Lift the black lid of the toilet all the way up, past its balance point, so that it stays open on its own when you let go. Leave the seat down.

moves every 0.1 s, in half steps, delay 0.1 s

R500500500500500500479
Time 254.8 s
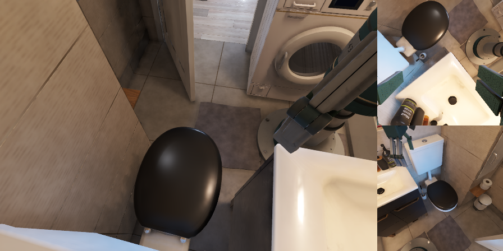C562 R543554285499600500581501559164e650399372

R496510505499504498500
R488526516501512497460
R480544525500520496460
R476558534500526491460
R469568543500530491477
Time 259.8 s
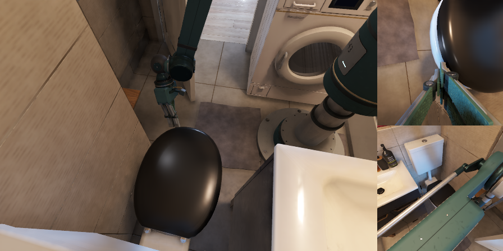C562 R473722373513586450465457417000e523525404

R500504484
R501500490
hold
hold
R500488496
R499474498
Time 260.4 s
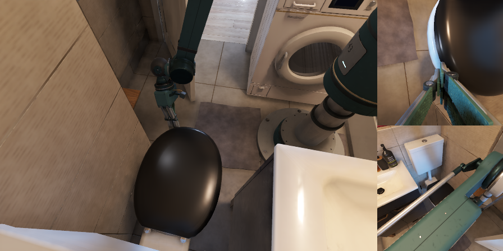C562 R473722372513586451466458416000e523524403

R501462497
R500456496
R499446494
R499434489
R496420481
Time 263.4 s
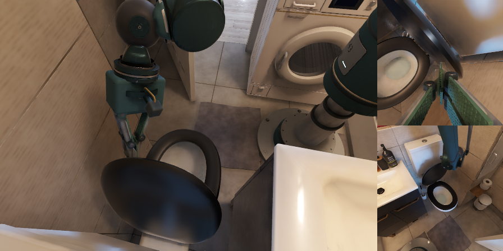C562 R458618291477583449421454459000e570440357

R481482417497506502500
R483488425
R486492439
R489496447
R488498458
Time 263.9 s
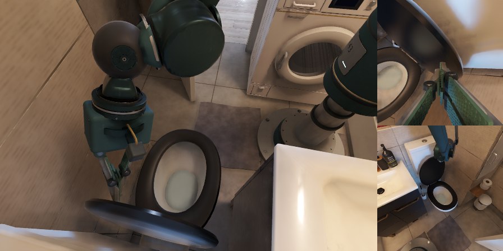C562 R453615270475583450420453462000e571442348

R490498466
R494498473
R497500479
hold
hold
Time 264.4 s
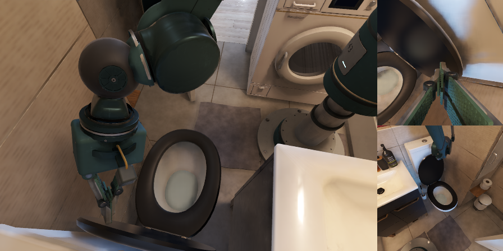C562 R451614263475582449420453463000e570444345

hold
R509494516499500498540
R519484538499500498540
R529476564498500501540
R537474578500500500540
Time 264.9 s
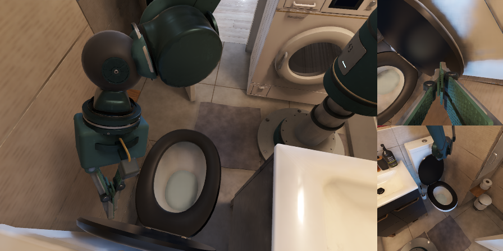C562 R454612269475582449420452463000e573439350

R541468585500500500540
R541470585500500500540
R537474578502500499540
R530476566501500497540
R522482547501500497540
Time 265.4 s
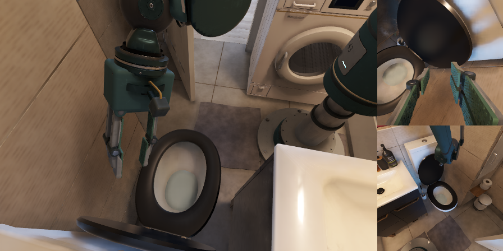C562 R465604291474581448421451464071e582428362

R516490532502498499540
R506496515502498499540
R499498507501500497540
R500500500502500499529
hold
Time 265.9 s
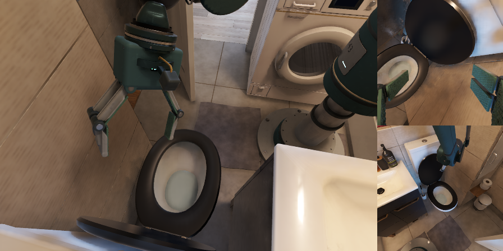C562 R468602297475582449420452463164e584426364

hold
hold
hold
hold
hold
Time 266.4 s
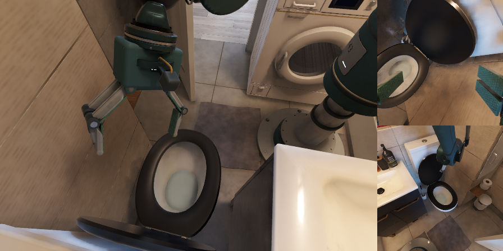C562 R468602297474582449420452463164e584426364

hold
hold
hold
hold
hold
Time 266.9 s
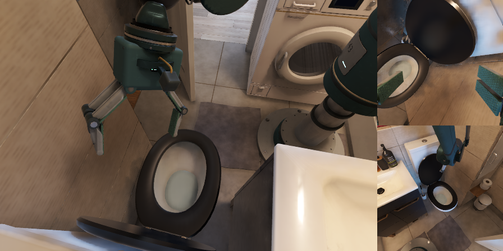C562 R468602297474582449420452463164e584426364

done
